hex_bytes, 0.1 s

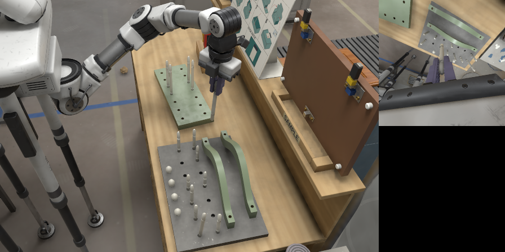R 79 674 798, -4 100 3, 78 5 -63, 11. Camera 1079, 0 72 69, 100 0 0

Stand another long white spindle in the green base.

8DC72980A7EE7F6800FFF
